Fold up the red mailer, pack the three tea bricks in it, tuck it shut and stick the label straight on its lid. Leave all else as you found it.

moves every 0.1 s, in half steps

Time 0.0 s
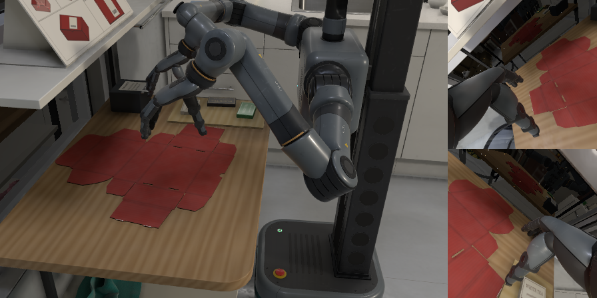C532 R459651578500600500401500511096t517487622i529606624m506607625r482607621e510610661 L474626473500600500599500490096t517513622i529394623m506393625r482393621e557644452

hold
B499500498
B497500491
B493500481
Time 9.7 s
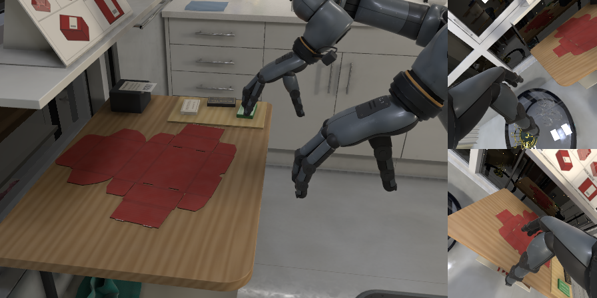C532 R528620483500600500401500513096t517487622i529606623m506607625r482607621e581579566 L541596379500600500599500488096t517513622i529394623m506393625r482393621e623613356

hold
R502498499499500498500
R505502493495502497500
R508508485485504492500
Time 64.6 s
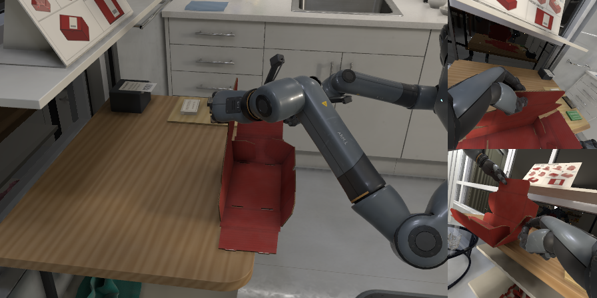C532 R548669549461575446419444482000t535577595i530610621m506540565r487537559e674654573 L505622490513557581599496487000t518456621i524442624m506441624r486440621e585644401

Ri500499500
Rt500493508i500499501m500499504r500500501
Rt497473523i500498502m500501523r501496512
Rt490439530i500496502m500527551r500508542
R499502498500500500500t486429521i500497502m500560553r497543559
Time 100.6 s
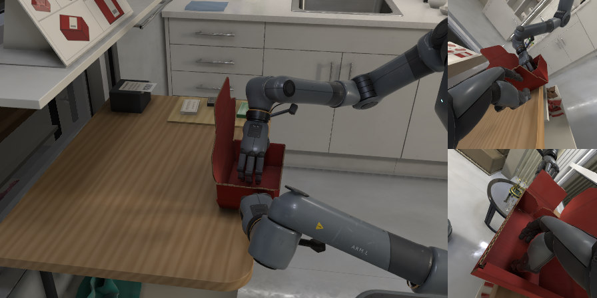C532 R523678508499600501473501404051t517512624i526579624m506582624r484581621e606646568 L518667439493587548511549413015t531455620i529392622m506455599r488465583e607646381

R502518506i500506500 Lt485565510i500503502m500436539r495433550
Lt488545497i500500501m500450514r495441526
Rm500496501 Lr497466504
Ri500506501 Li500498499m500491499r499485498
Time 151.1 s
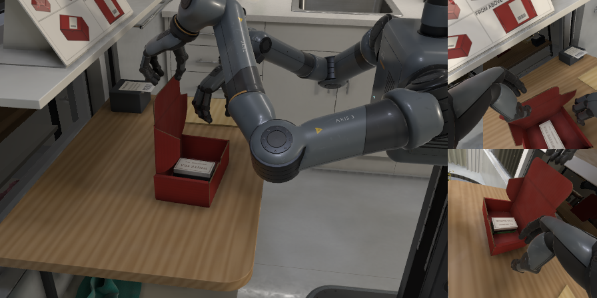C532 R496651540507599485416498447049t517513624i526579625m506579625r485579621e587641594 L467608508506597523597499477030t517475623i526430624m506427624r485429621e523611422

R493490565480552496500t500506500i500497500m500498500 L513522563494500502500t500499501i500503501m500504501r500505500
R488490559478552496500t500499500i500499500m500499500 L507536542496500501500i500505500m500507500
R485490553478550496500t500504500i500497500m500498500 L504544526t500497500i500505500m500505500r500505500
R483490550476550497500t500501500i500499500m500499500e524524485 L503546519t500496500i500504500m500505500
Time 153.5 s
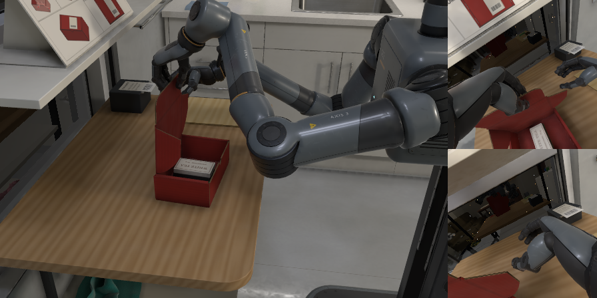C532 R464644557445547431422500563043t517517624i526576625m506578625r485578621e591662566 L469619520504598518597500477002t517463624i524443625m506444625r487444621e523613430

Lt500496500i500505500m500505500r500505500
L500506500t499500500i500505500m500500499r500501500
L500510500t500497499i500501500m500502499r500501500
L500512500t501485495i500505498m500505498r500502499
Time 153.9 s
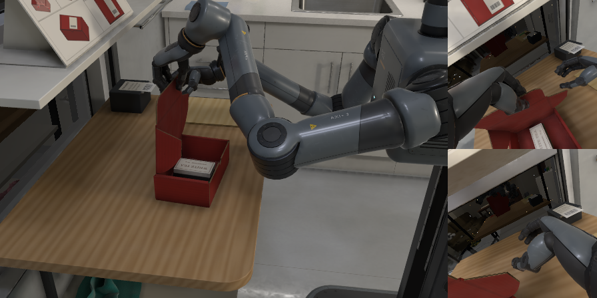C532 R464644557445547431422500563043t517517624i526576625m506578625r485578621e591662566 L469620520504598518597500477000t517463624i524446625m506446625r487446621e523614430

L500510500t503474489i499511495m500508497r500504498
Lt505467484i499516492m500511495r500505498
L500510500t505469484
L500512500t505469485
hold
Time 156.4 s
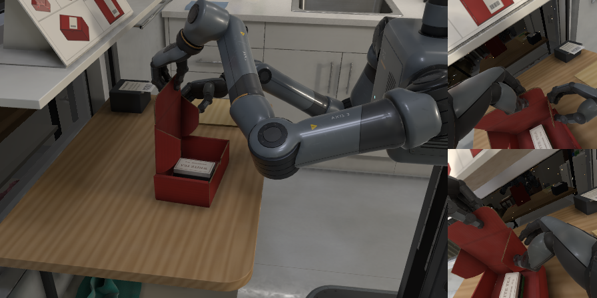C532 R476644533462542417409500541031t517526622i526573624m506574624r485572621e599664564 L468620520504598519597501476000t517461623i524447624m506447625r487447621e523614430

R486502472499488498500t503525493i499485497m500492498r500496500
R486500475500490500500t502516496i499488498m500495499
R487500477500492500500t502511496i499489497m500494498
R489500475500492500500t501508497i499488497m500494499r500499500
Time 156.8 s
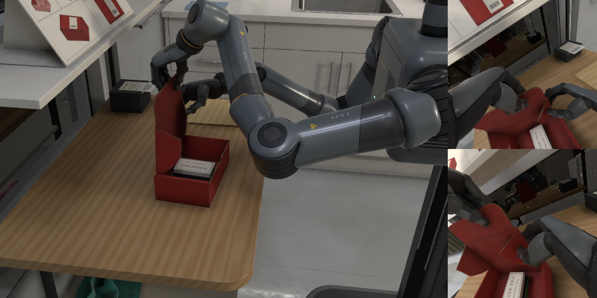C532 R474644529468542415406500535007t518544618i525566623m506569623r485571621e595663566 L468620520504598519597500476000t517461623i524447624m506447625r487447621e523614430

R489502475499492498500i499489497m500495499r500494499
R488500481499494498500t502509497i499485496m500491499r501493498
R490500485500494500500i499485495m500491498r501493498
Rt502509497i499486496
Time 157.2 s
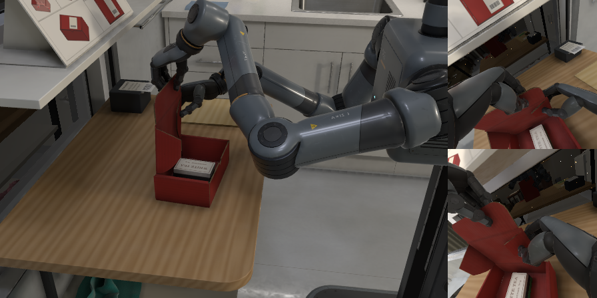C532 R472644527471542414405500531001t517545618i525562623m506564623r486566620e592662566 L468620520504598518597501476000t516461623i524447624m506447625r487447621e523614430

Rt502511496 Lt507469484i499514493
Rt502512496i499486496m500494499
Rt502513495m500493499
Ri499485495
Rt503514494i499484494m500492497
hold
R498504489
R499504490499500498500
R501504492t503513495i499485495r500497500
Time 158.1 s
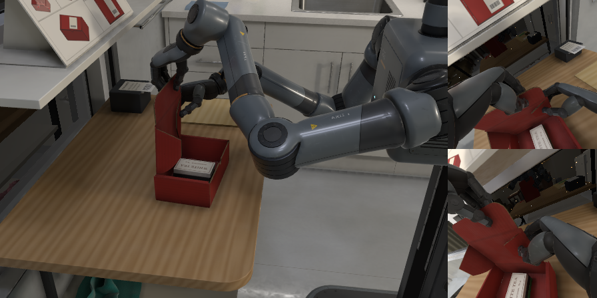C532 R472644527471542414405499532001t517545619i525561624m506564624r486566620e592662566 L468620520504598518597501476000t517460623i524447624m506447625r487447621e523614430

R502502493t502509496i499489496m500494498
R503504495502502499500t501503499i500496499m500498499r500499500
R503504495t500499500i500500499m500500499r500500499
R503504497499502498500i500501500m500501500r500501499
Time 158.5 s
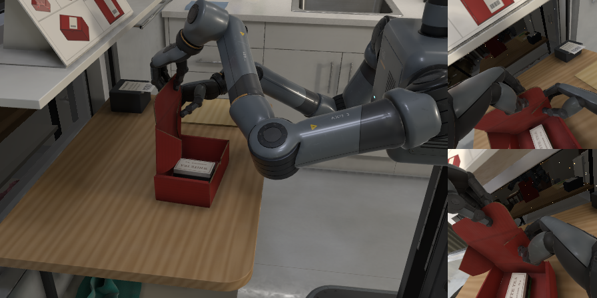C532 R473644527470543415406499533002t517545619i525563624m506566624r486567621e593662566 L468620520504598519597500476000t517460623i524447624m506447625r487447621e523614430

R504504502499502498500i500499500m500499500r500499499
R507504508499504498500t500499500i500499500m500499500r500499500 L500514503
R506504510t500497500i500500499m500501499r500501500
R509504516502506499500t500486502i501506499m500505499r499506500
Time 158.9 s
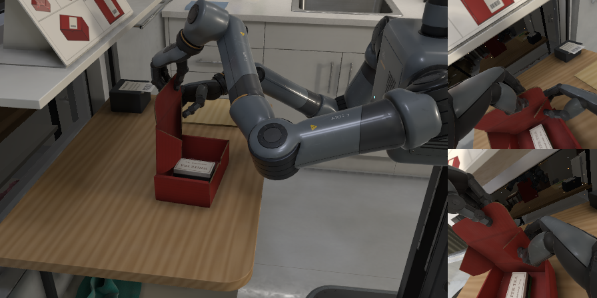C532 R473644527469542415406500534008t517543619i525566625m506568625r485570621e594663566 L468620520504598519597500476000t517460623i524447624m506447625r487447621e523614430

R510504523502510499500t500486503i500502500m500501499r500502499
R510502526499512498500t500479503i501507500m500506499r499507500 L498514504
R509502529500512500500t501481502i501506500r500504500
R511500546503514497500t501480501i501509500m500507500r499506500
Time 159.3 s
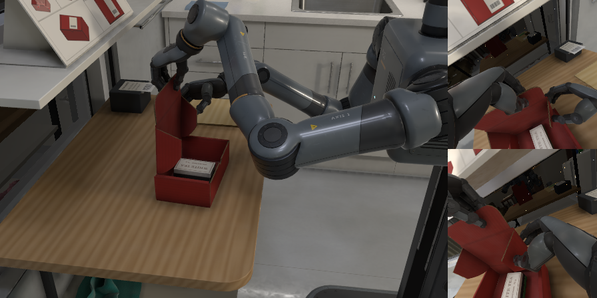C532 R476644533462542418409500541038t517520623i526574624m506576624r485578621e598664565 L468620520504598519597501476000t517460623i524447624m506447625r487447621e523614430

R510498563506516495500t500494501i500504501m500504501r500502500
R497502572509502495500t499502500i500500501m500501500 L500514503
R478510578512488495500i500498500m500498500r500498500
R458520558512474495500r500497500
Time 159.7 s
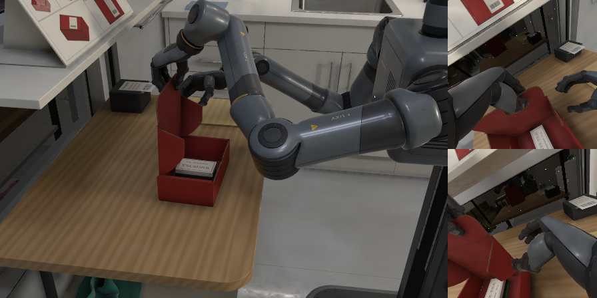C532 R476645547462549421410500543046t517515623i526577625m506578624r484579621e598661572 L468620520504598519597501476000t517460623i524446624m506447625r487448621e523614430

R445526535510468496500
R438532514510466496500
R439538500511466498500
R443542478511466498500 L500514503
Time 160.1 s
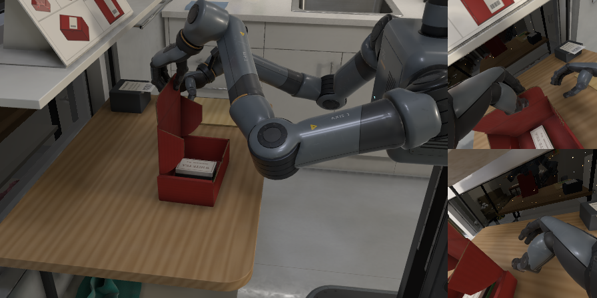C532 R466650552482555418402500522044t516516623i526577625m506577624r485577621e583651581 L468620520504598519597501476000t517460623i524446624m506447625r487448621e523614430

R450548456511466498500
R463552431510470499500
R473554415510474499500
R479552407508476501500
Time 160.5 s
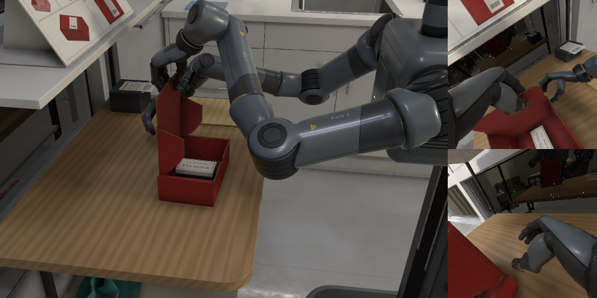C532 R457661540502561421400500497044t516516623i526577625m506577624r485577621e568645575 L468620520504598519597501476000t517460623i524446624m506447625r487448621e523614430

R482546412508478501500
R489528448504486499500
R495510483
hold
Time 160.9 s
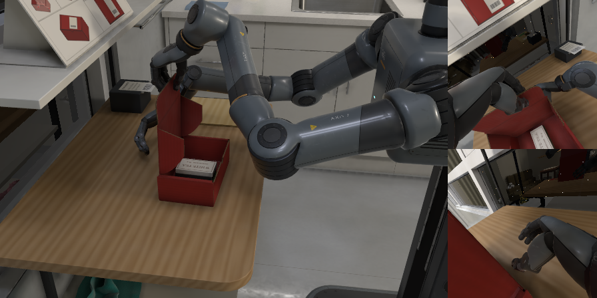C532 R455669526513564424401500484044t516516623i526577625m506577624r485577621e562644569 L468620520504598519597501476000t517460623i524446624m506447625r487448621e523614430

hold
hold
hold
R497504503
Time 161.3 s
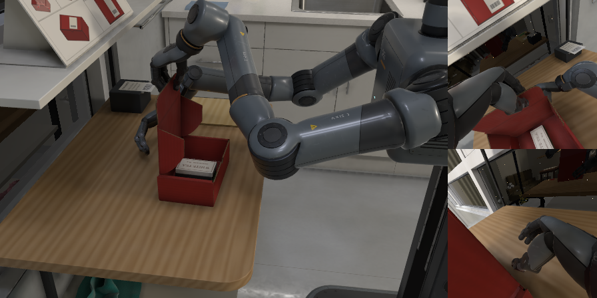C532 R455668526513564424401500484044t516516623i526577625m506577624r485577621e562644569 L468620520504598519597501476000t517460623i524446624m506447625r487448621e523614430

Lt506470486r500505497
hold
hold
R504504499 L503514500503498513500
R513504497500498500500 L506514500505498527500
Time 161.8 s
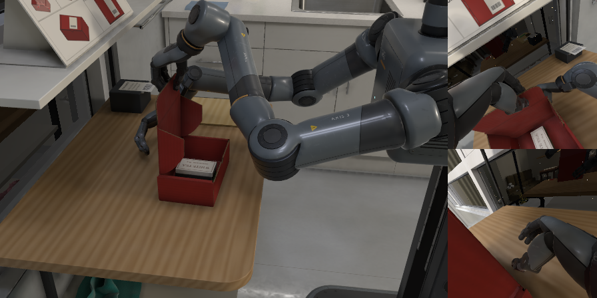C532 R455669526513564424401500484044t516516623i526577625m506577624r485577621e562644569 L468620520500598520597505477000t517460623i524446624m506447625r487448620e524615428

R517504495500496500500 L508514501506498532500
R514502495500496500500 L507514499508496533500
R509502498500496500500 L506514500508496533500
L506514500506498534500
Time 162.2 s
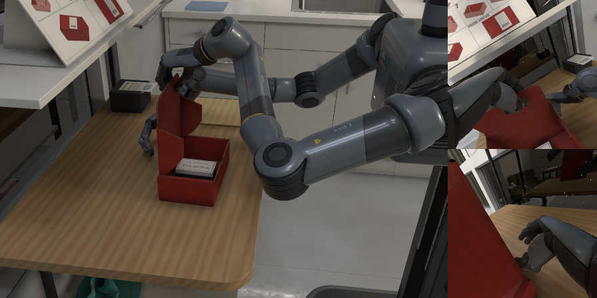C532 R458669525514564425402500482042t516518623i526577625m506577624r485577621e564645570 L469620519478594524594528479000t517459623i524446624m506447625r487447620e526621422

L507512499506498534500i499517492m500511494r500505498
Rt501497500 L507512499508496533500
L507512499508496533500e517524477
Rt501496501 L510512499509498535500e517524477
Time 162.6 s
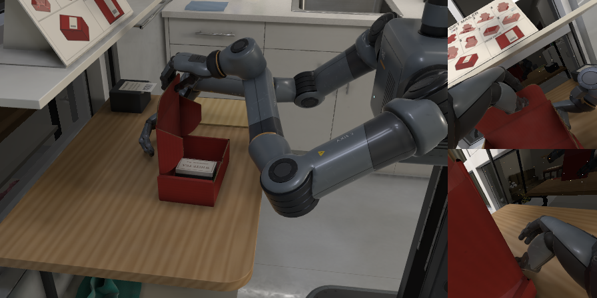C532 R458669525515564425402500481041t516519623i526577625m506577624r485577621e564645570 L470621519452583529582554483000t518459623i524444624m506446625r487446621e530626417

L511512498509498535500
R502502499t501496501 L514514498508498536500
L517516498508500536500
Rt501496500 L521520497508500536500
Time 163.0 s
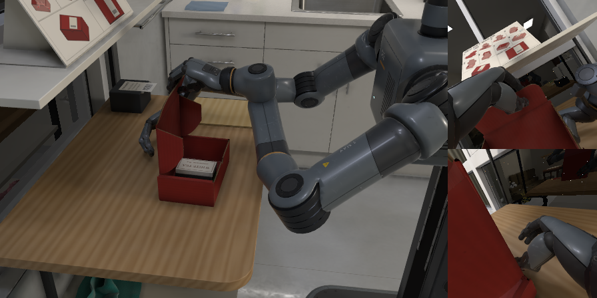C532 R458669525515564425402500481043t516518624i526577625m506577624r485577621e564645570 L472622519432565533565575487000t518459623i524444625m506446625r487446621e534632413

L524526494508500533500t505473486i498519491r500507497e525526483
L524534494508500533500e524522485
L520542496508498533500e522522489
Rt502495500 L514548498506500532500t505474488m500514493
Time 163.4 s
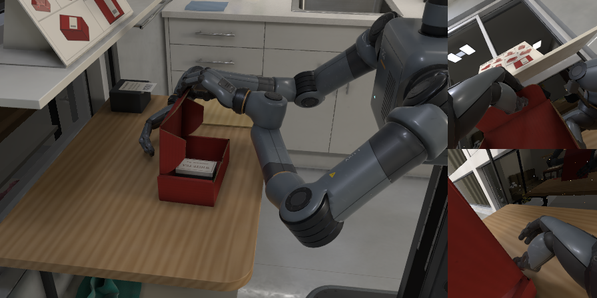C532 R458669525515564425402500481042t516518624i526577625m506577624r485577621e564645570 L478625518417544535544590491000t518457622i524444625m506445626r487445621e539637410

Rt502494500 L507552499506500532500
L503552500506500532500
Rt502494500 L500548500506500532500
L496542501508500533500t506471486i499515493
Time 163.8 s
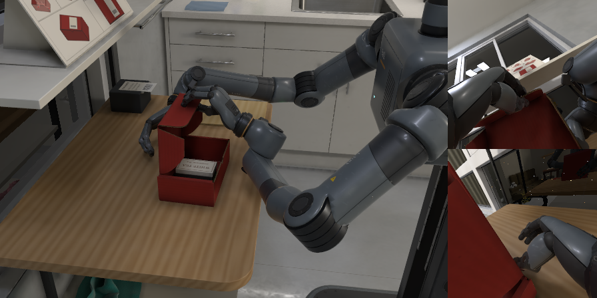C532 R458669525515564425402500481043t517518624i526577625m506577624r485577621e564645570 L479632517409519537519598496000t517460624i524446624m506445626r487445621e541640411

Rt501494500 L490542501508500530500
L489542502505502527500
Rt501493500 L491534502503502516500t504469485i499516493m500514494r500505498
hold
